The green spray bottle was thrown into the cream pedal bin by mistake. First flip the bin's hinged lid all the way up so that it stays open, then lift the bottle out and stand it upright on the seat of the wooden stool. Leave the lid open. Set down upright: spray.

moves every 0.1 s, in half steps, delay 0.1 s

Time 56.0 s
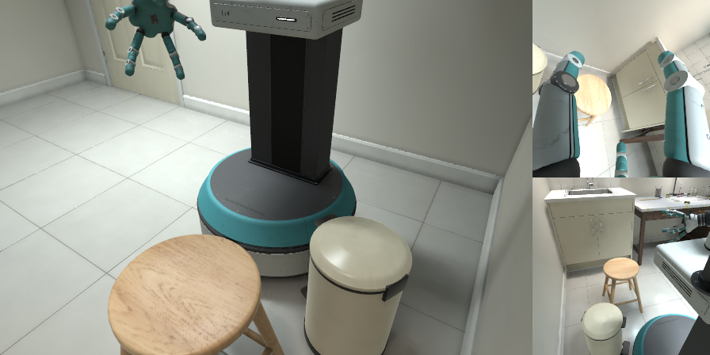C534 R443544435524535410403509477158t500410647i585472647m553573647r447573647l415472647e458425501

hold
R502504501
R502518501e500518500
R500534500e500536500
R500546500e496546499
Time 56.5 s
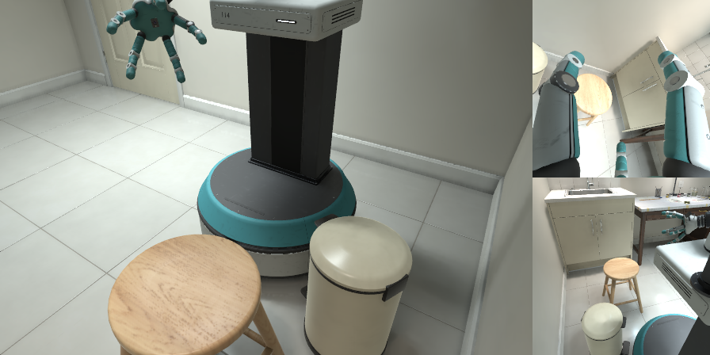C534 R443547435524535410403509477158t500410647i585472647m553573647r447573647l415472647e458427500

R499548502e490548497
R500544503e496544499
R502540501e500542500
R502536501e506538502
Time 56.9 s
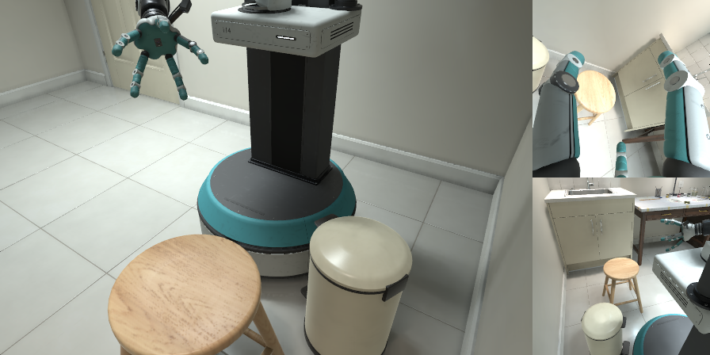C534 R443557435524535410403509477158t500410647i585472647m553573647r447573647l415472647e456437500

R500524500e515530504
Re513514503
hold
hold
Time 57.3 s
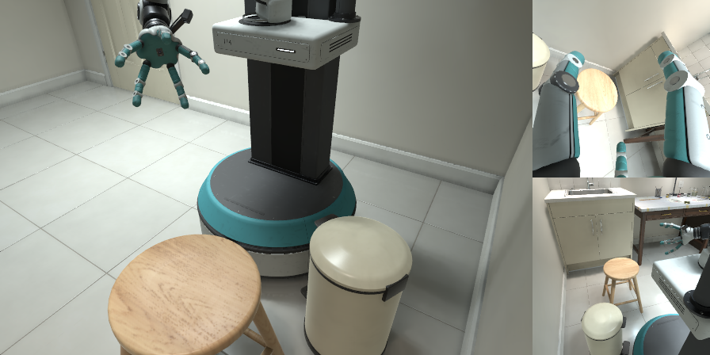C534 R443561435524535410403509477158t500410647i585472647m553573647r447573647l415472647e458443501

hold
hold
R517530499500500497500t500501500i499500500m500499500r500499500l501500500
R534560494500498494500i498501500m499499500r501499500
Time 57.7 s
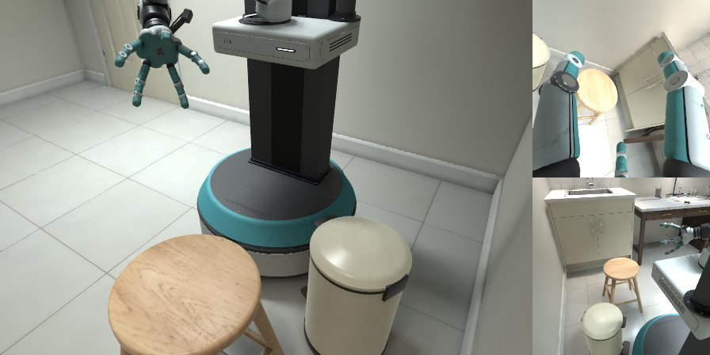C534 R443561435524535410403509477158t500410647i585472647m553573647r447573647l415472647e458442501

R546580492499496492500t500503501i496501502m497496502r503496502l504501502
R552586491501496493500t500507502i490503503m493491503r507491503l511504503
R556590492503496497500t500502500i499501500m499499500r501499500l502501500
R560588493503494500500t500504501i494502501m496495501r503495501l506502501
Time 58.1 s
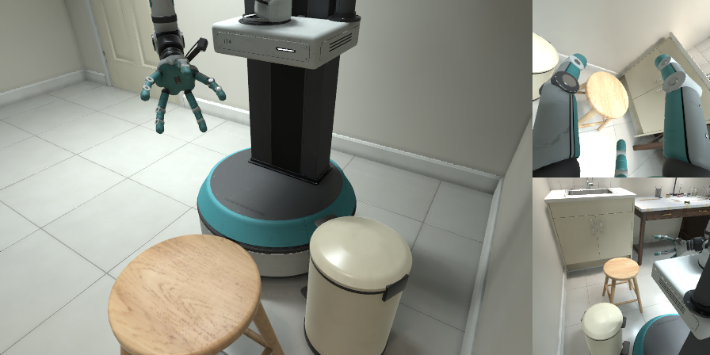C534 R453579433529534410404514475151t500415648i579474649m549567649r451567649l421474649e442454493

R563584493503490503500t500497499i505499498m503504498r497504498l495499498
R565582494503488505500t500501499i501500498m501501498r499501498l499500498
R569580495504488508500t500504501i495501501m497496501r503496501l505502501
R571578497504486508500t500500499i501499499m501501499r499501499l498499499
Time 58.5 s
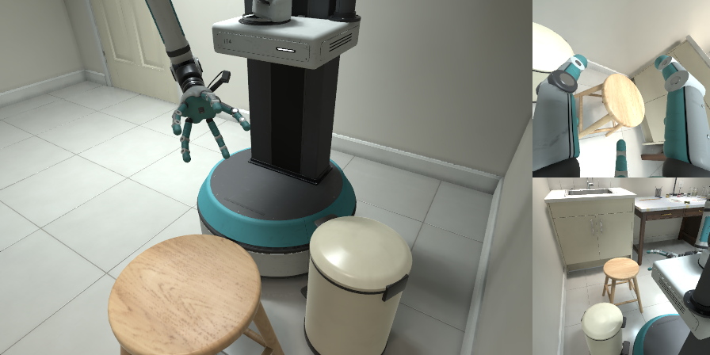C534 R467598432534536413406513468152t500415647i580474647m549568647r451568647l421474647e430473480

R574574499504482511500t500500499i501499499m501501499r499501499l499499499
R577570502503480515500t500504500i495502501m497496501r503496501l505502501
R580566504503476518500t500501499i501500499m500501499r500501499l499500499
R582562509502474520500t500502499i499501499m499499499r501499499l501501499
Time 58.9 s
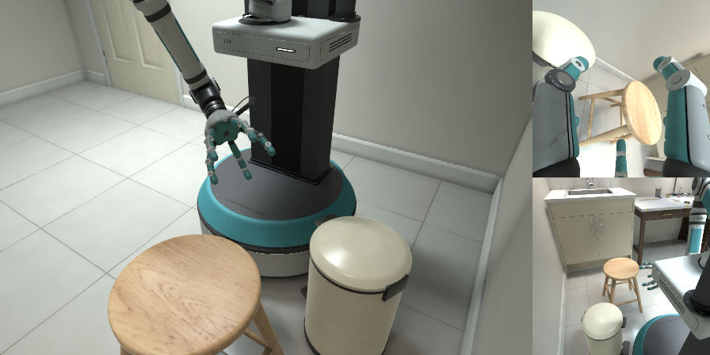C534 R484614431542541419410504456146t500419647i577475648m547565648r452565648l424475648e429490465

R583558513499472520500t500503500i497501500m498497500r502497500l503501500
R582554517499470520500t500501500i501500499m501500499r500500499l499500499
R578548519497470519500i499500500m499499500r501499500l501500500
R574544518497468519500t500504501i493502501m496494501r504494501l507502501
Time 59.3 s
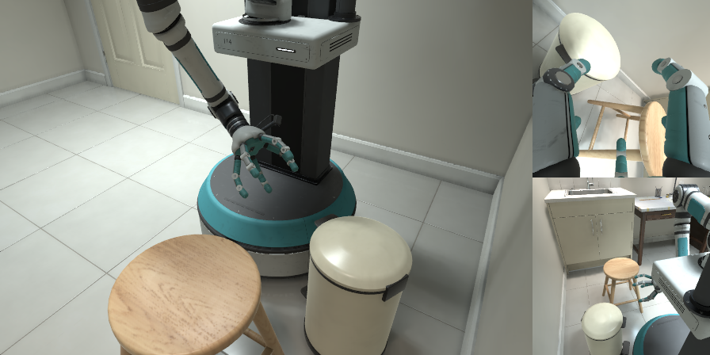C534 R502627434552548429422492438143t500421647i576475647m547564647r453564647l424476647e438504448

R570540520496468517500t500501500i499500500m499499500r500499500l501500500
R567536520493468518500t500502500i497501500m498498500r502497500l503501500
R563534519493468518500t500499499i502499499m502502499r499502499l498499499
R560534519491468516500m501501499
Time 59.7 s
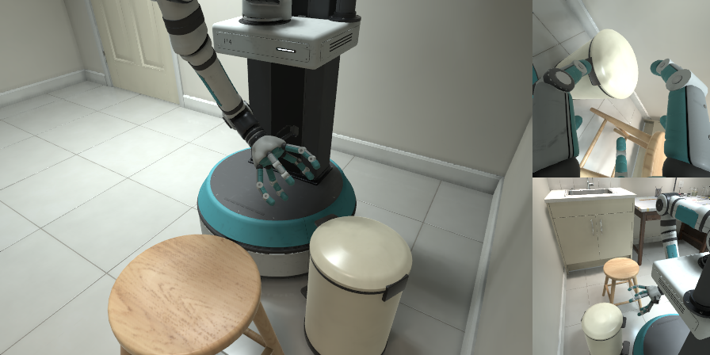C534 R517636438560553440441479422137t500422647i573476647m545562647r455561647l427477647e454512435

R557534519490468515500
R555532518490468515500i501500500
R554532517490470515500
R553532518488470514500t500501500
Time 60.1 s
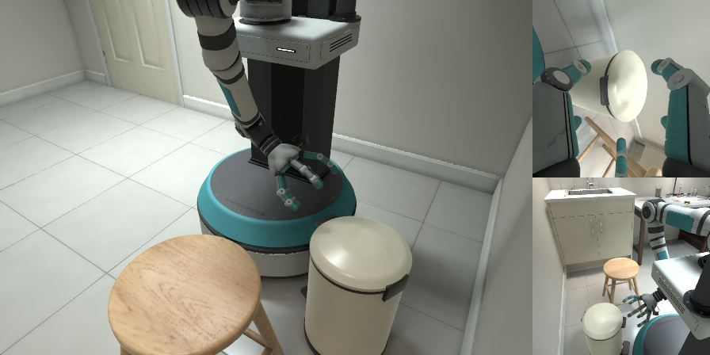C534 R530643442567556452464468412140t500422646i574476647m546563646r454563647l426476647e472518427

R551530517486468514500i499500500
R549530513484470513500
R542526509487476510500
R532520506489482507500
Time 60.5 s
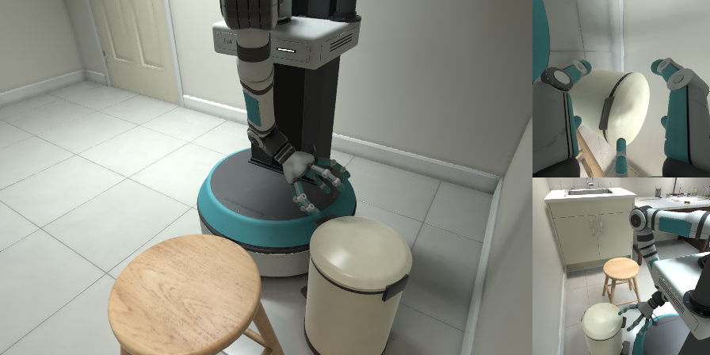C534 R541651445571559461488456411139t500422646i574476647m546563646r454563647l426476647e492523423

R516510503495488503500
R504502501
hold
hold
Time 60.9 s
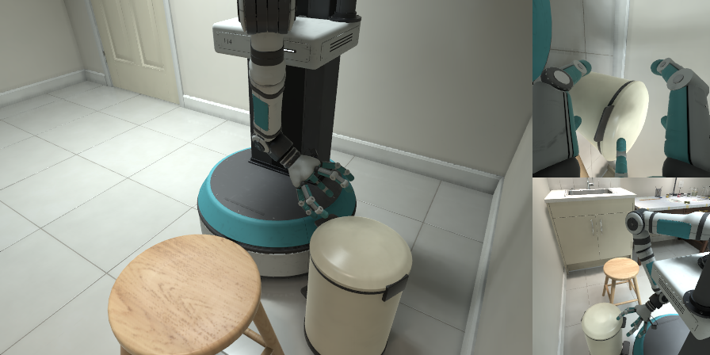C534 R544653446572559464495453412139t500422646i574476647m546563646r454563647l426476647e499525423

hold
R499498502
R499496502
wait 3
R507500488498502499500
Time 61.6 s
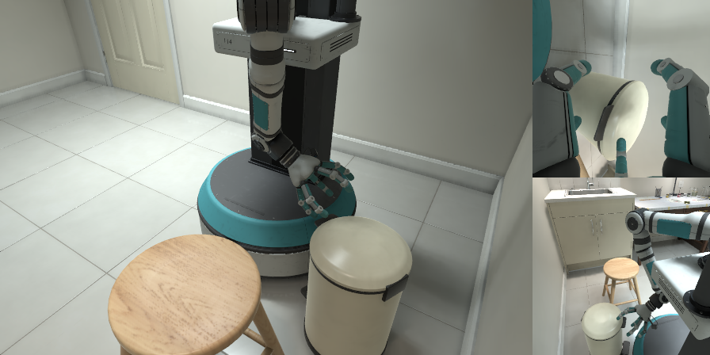C534 R544652446572559464495453412139t500422646i574476647m546563646r454563647l426476647e498524423

R516500474497504497500
R520500467497506497500
R520498467497506497500
R515498473498504496500
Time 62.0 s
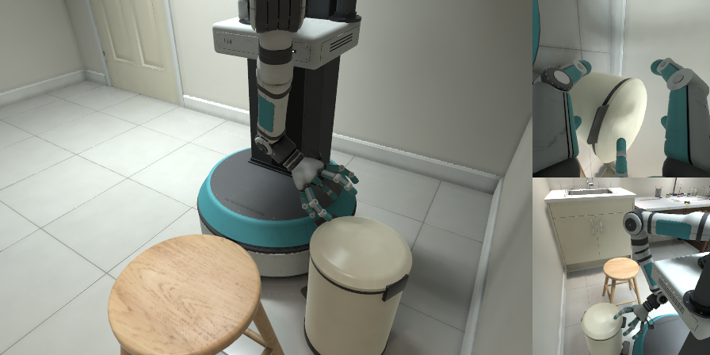C534 R546653441572558461492452413139t500422646i574476647m546563646r454563647l426476647e504524423

R511496481500504497500
R506486490
R503470497
R501454496501502498500
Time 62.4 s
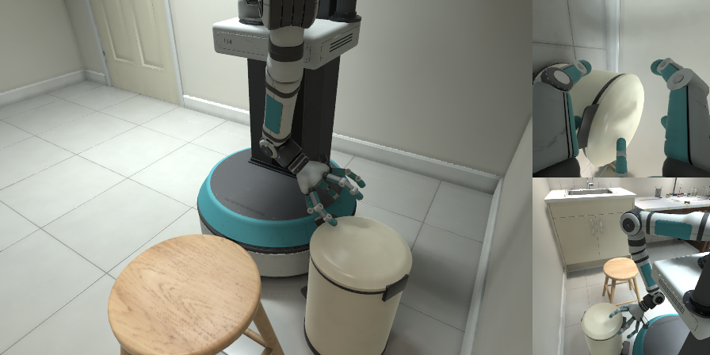C534 R549651436572556459489452413139t500422646i574476647m546563646r454563647l426476647e508522423

R502440491l501501500
R506424484503504497500
R508410478501504496500t500501500i499501500m499499500r501499500
R512402471501504496500t500503501i495502501m496495501r503496501l506503502
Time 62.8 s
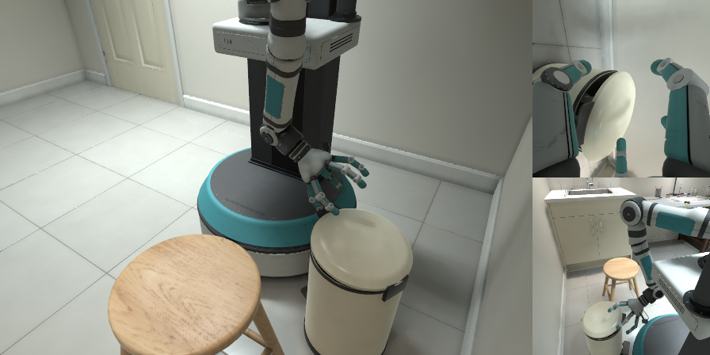C534 R550639434572556459486453413139t500423646i574476647m546563646r454563647l425474646e509509424

R514402465502504494500t500508502i489504502m492490502r507490502l512506503
R516406459501506493500t500515502i479507502m486481502r513481502l523509503
R519408453499506492500t500515501i479507501m487482501r513482501l524509502
R524412447501508490500t500519499i473509498m484477498r517477498l530510498
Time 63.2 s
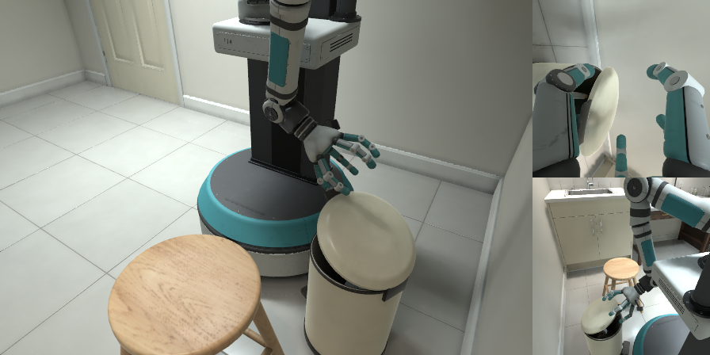C534 R552619427572554457481455413118t500431648i563479648m538553648r461554648l433478648e511486431

R526418441501508490500t500510499i485505498m491488498r509488498l518506498
R528426435501508490500t500489498i517494498m511515498r489515498l485496497
R531432429499508489500t500495499i513496499m509512499r492511499l485496498
R535440425498510487500t500495499i514496499m509512499r492511499l482496497
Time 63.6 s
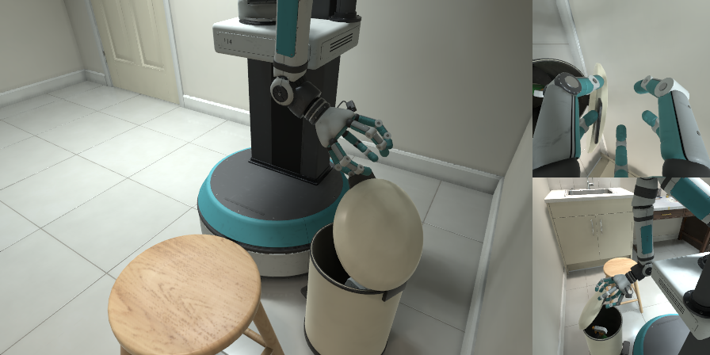C534 R558601414573549453473458413085t500443647i545485647m527538647r472538647l453484648e512469441

R536448420498510487500i503499499
R538458417496510486500t500497500i505498500m503504500r497504500l491499499
R539466413496510486500t500499500i502499500m501501500r499502500l495501500
R540476416496512486500t500499500i502499500m501501500r499502500
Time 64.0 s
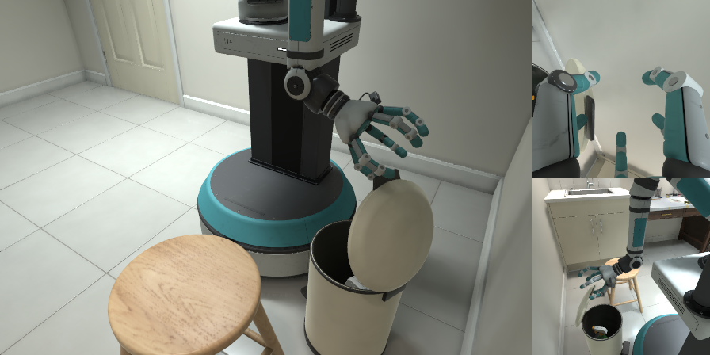C534 R566590397574542447463460416107t500438646i558481647m536550646r464549646l436478645e515463446

R537482422496512486500l501502500
R532490438495508488500l503502501
R523492454495506491500l504502501
R512496476l505501501
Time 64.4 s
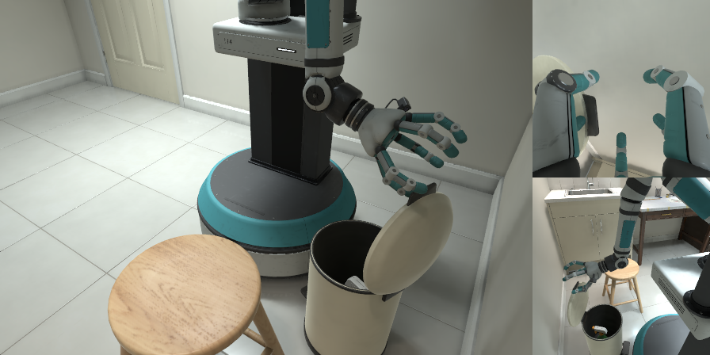C534 R574586379573533441453462420109t500437646i560480647m537551646r463551646l434479645e519467444

Rl505501501
hold
hold
Rl501500500
hold
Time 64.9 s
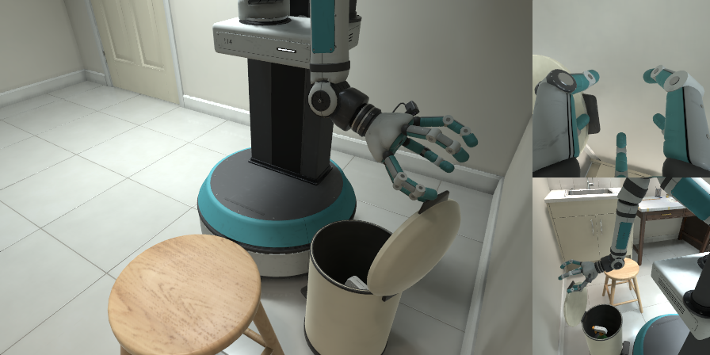C534 R575586376573531439451462422110t500437646i560480647m537551646r463551646l440481647e520469443

R490504518505502504500
R474512543514504512500
R463524566521504518500
R457536573526506522500
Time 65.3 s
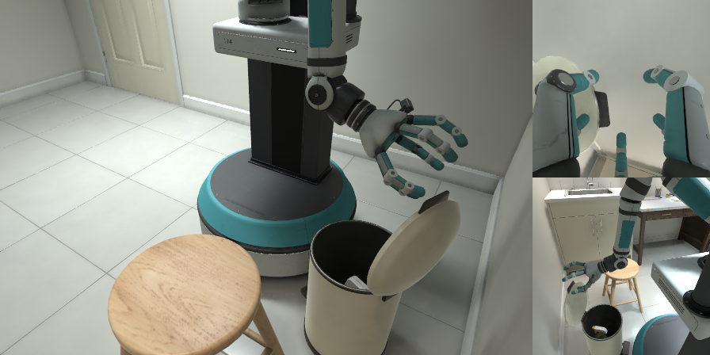C534 R572588382570539440452465420110t500437646i560480647m537551646r463551646l440481646e519467445

R458552569528506526500l501500500
R463566560529504527500
R469582547529504527500t500501500i499500500r500499500
R476594532526504528500
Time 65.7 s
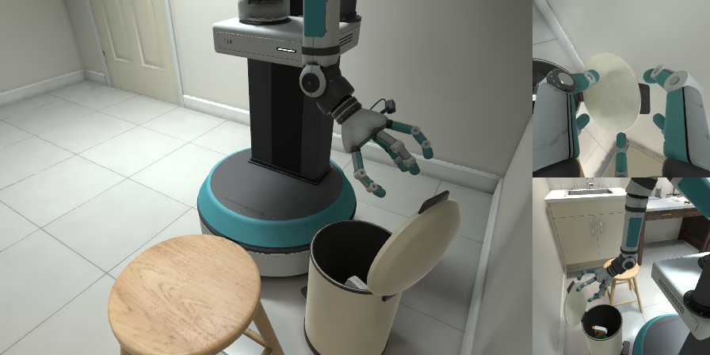C534 R563602396559563449454473415110t500437646i560480647m537551646r463551646l440481646e519462449

R480602520526502528500t500502500i497501500m498497500r502497500l503501500
R484604513525502526500t500501500i499501500m499499500r501499500l501500500
R486606507522502526500t500502500i498501500m498497500r502498500l503501500
R488608508521502525500t500501500i500501500m500500501r500501500l500500501
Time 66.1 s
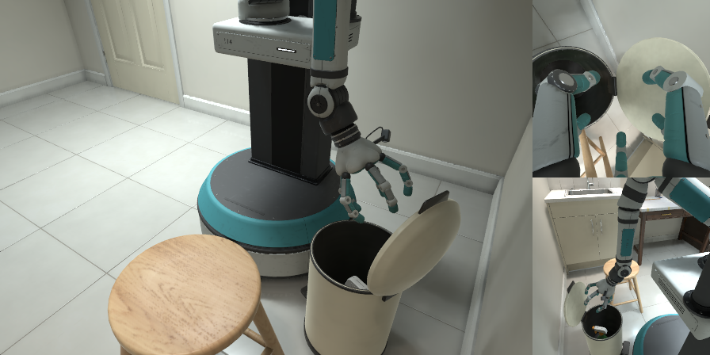C534 R559625400544581461457481412106t500439646i558481647m536549646r464549646l442481646e524472443

R489608507518502523500i499500500m499500500r500499500l501500500
R491606505516500519500
R493604502511500515500t500501500i498500500m499499500r501498500
R494600500508502509500t500505500i493502500m496494500r505494500l506502500
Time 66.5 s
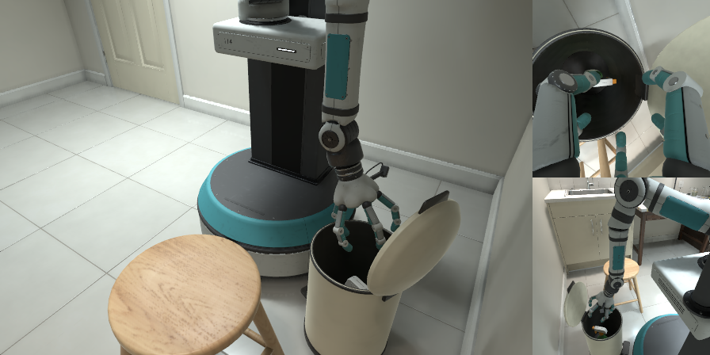C534 R556649401530591473459486410105t500439646i558481647m535549646r464549646l443481647e530489435

R496598499503502505500t500501500i499500500m499498500r501499500l501501500
R498598496t500502500i497501500m499497500r502498500l503501500
R501592496t500507499i492503499m495493499r505493499l508503499
R500578497t500501500i499501500m500499500r500499500l501500500
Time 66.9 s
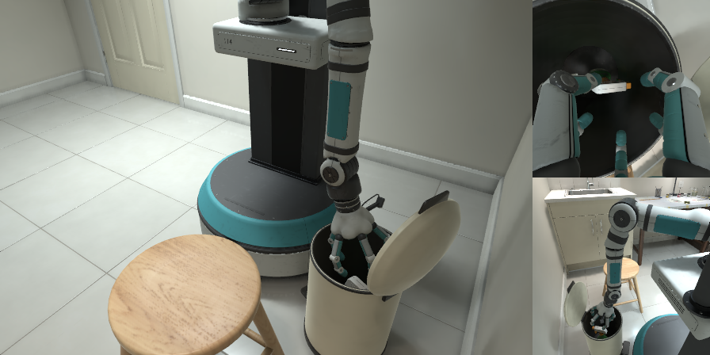C534 R556671401527593475459487410098t500442646i554482647m533546647r467546646l446483647e533509431

R498552499t500500501
R500522500
Rm501502500r499502500
Rt500500499
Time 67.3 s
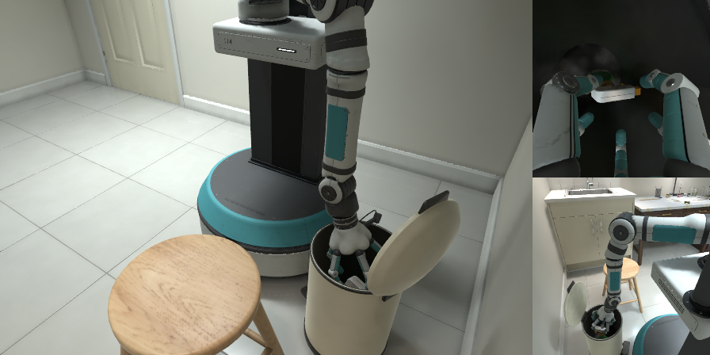C534 R556680400527593475459487410095t500444647i553483647m533544647r467544646l447483647e533521430

Rt500500499
R500508500t500503500i497501500m498498500r502498500l503501500
R498528499t500504500i495501500m497496500r503496500l505502500
R498540499498502499500t500511499i485504498m491488498r509488498l515505498
R498540499t500502500i498500500m499499500r501499500l502500500
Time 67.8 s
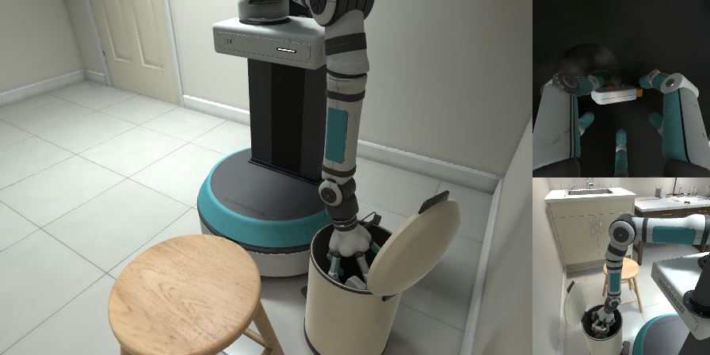C534 R556683400527593475459487410092t500446647i551484647m532544646r468544646l449483647e533524430

R500536500t500502500i499501500m499499500r501499500l501500500
R502534501t500500501m501501501r499501501l498499501
R502526501
Rt500501500
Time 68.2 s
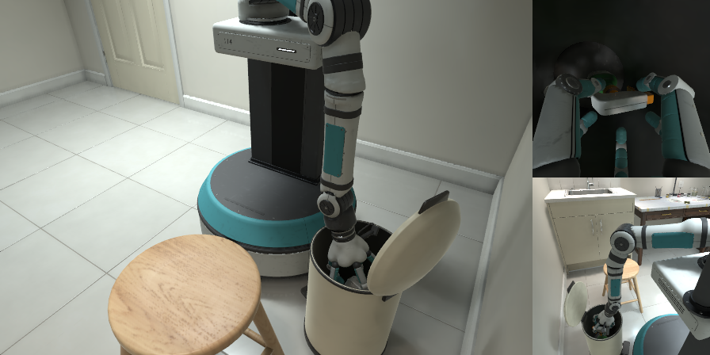C534 R556692400527593474458487410082t500451647i546485646m529540646r471540646l454485646e533533431

hold
Rt500502500i499500500m499499500r501499500l502501500
Rt500506500i495501500m497496500r503496500l505502500
Rt500509500i492502500m495493500r505493500l508503500
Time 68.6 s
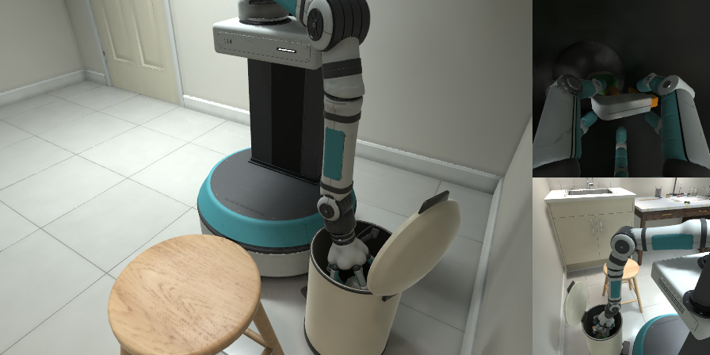C534 R556693400527593474458487410080t500452647i546485646m528539647r472539647l454485647e533535431

Rt500511500i490503500m494491500r506491500l510503500
Rt500511500i489503500m493491500r507491500l511504500
Rt500511500i489504500m493491500r507491500l511504500
Rt500511500i489504500m493490500r507491500l512504500
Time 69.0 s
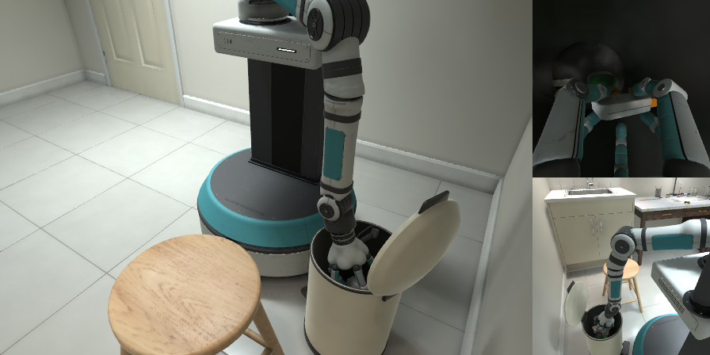C534 R556693400527593474458487410058t500464647i536488646m522530647r478530647l464488647e533535431

Rt500501499i495502500m497496500r503496500l502500499
Rt500509495i489504494m494489494r506491494l513502493
Rt500518490i477508486m488479486r513482487l526504485
Rt500525487i470511481m484474481r517477482l532506481
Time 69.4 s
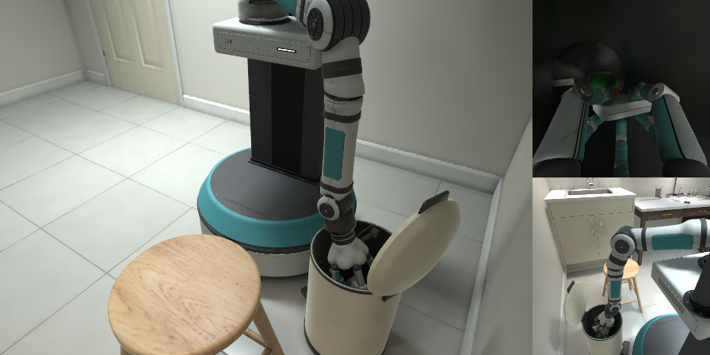C534 R556693400527593474458487410042t500469646i529490647m516525647r484522646l470493646e533534431

R500492500i473511483m490477485r512484487l526501486
R500482500t500524487i474512483m498480491r507490493l521493491
R500462500i473513483m503483495l516489495
R502450501t500524486i473514482m504483495l516488495
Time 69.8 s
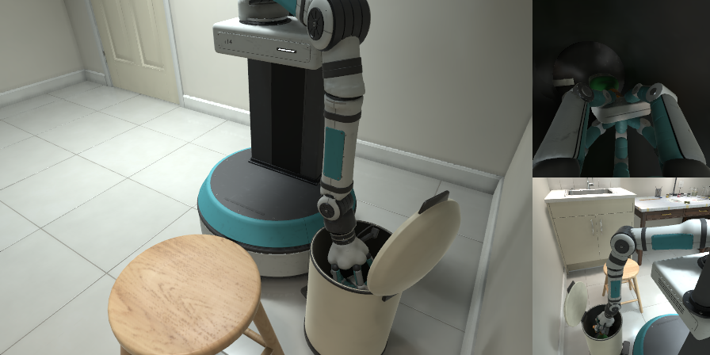C534 R556693400527593474458487410021t500473645i524489643m503517639r493509637l482502639e533534431

R500460500m505482494r507490492l517486494
R499480502t500525486i473515481m506482494l517485494
hold
Rt500525485i473516480m508481493l517483493
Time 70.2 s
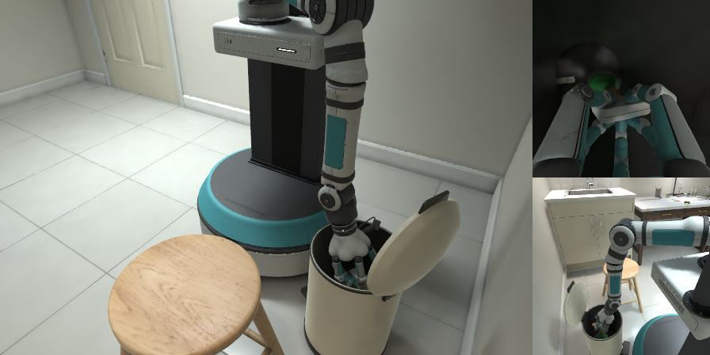C534 R556686400527593474458487410021t500474645i524490644m503517640r493510638l482502641e533527430

R499490502i472517480m508481494l517482494
R499462502500498500500i472517479m509481494r507489491l516481493
R499428502500494500500i472518478m510480494l516480493
R499402502500490500500t499524486m511480494r506489491l516479494
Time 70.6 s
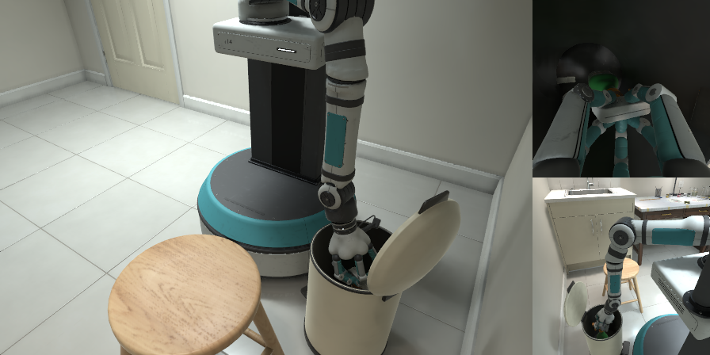C534 R556683400527593474459487410021t500473645i524490644m503517640r493510638l482502641e533524430

R498392506500490500500t499524486i472519478m512480494l516478494
R498386506500490500500t499524486m513480494l516477494
R496386505500490500500t499524486i473519479m514480495
R496386505500490500500
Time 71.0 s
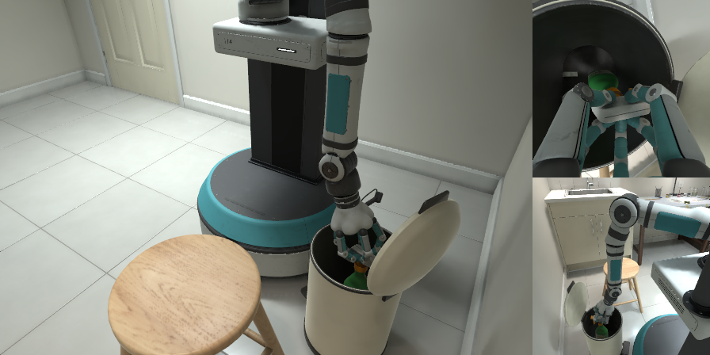C534 R555661401528593476465486407021t500473645i524490644m503517640r493509638l482502641e531503431

R496388505500490500500
R499388504500488500500
R499388504501488498500
R498388506501490498500t499524486i474520479r507489490
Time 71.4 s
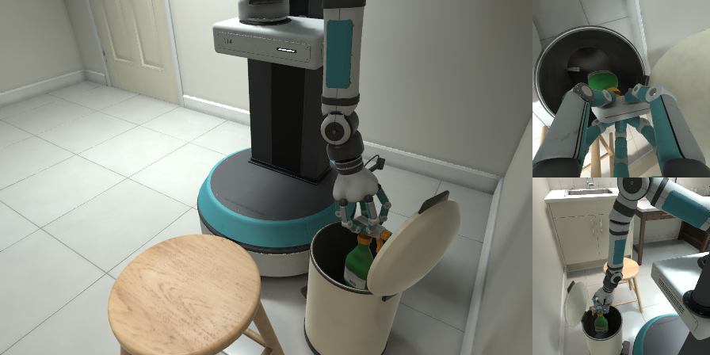C534 R555638402530593478473486405021t500473645i524490644m503517641r493509638l482502641e527481438

R496392505500492500500
R495398503500492500500
R493404502500492500500t499524486i474521479r507488489
R487406500500494500500
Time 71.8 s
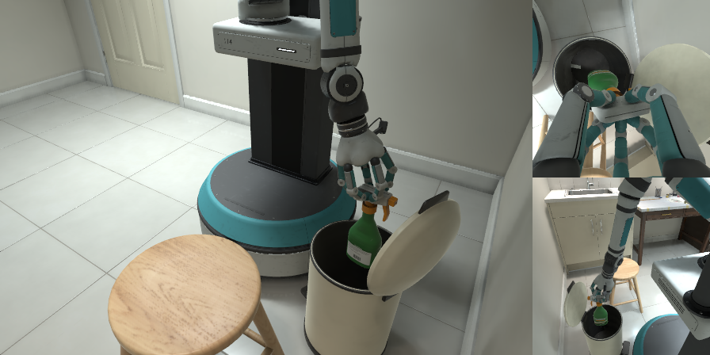C534 R554615402532593480479486403021t500473645i524490644m503517641r493509638l482502641e521462449

R481404497
R473402495t499524486i475521480r507487488
R459404489503502500500
R445410482503508500500
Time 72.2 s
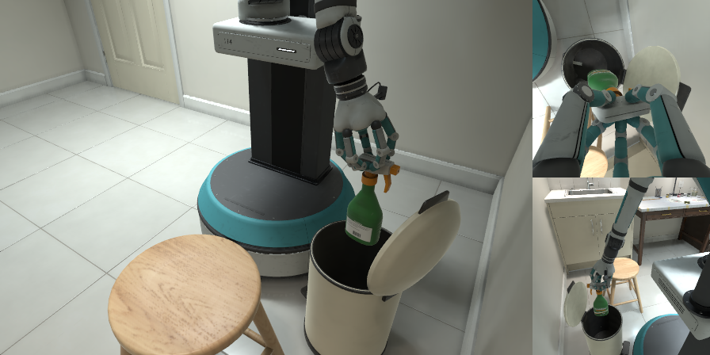C534 R551595402532593480482486403021t500473645i524490644m503517641r493509638l482502641e514449462

R427424475500516500500
R415442468500522500500t499524486
R406460463500526500500t499524486i475522480
R403474460500528500500t499525485r508487487
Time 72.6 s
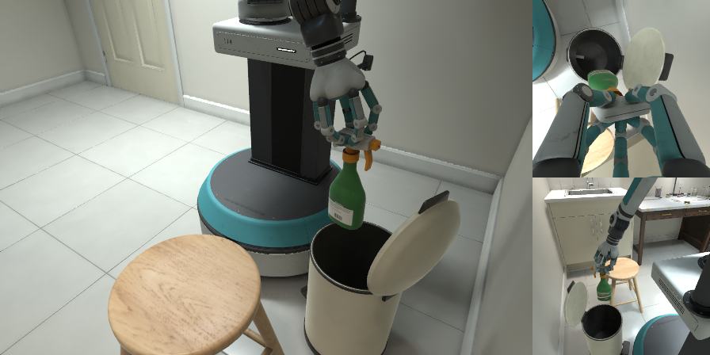C534 R536580396530593478472486405021t500473645i524490644m503517641r493509637l482502641e505442473

R401482459500530500500t499525485
R400486460500530500500t499525485r508486487
R400486460499530502500t499525485
R400486460500530503500t499525485
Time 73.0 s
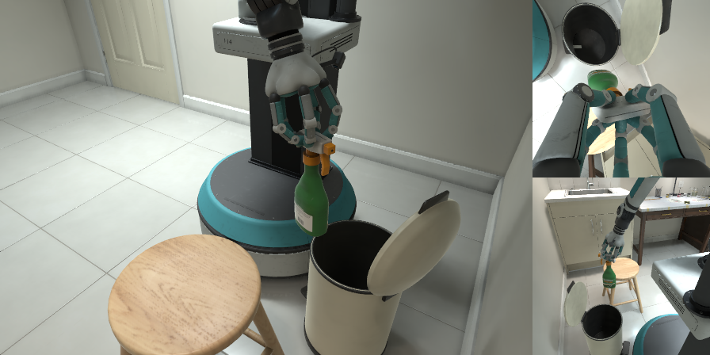C534 R515576387525593472452487413021t500473645i524490644m503517641r493509637l482502641e498441472

R401488459500528503500t499525485l516478494
R401490459500526503500t499525485i475523479
R402490462499526502500t499525485r508486486
R402490462499526502500t499525485m513480494
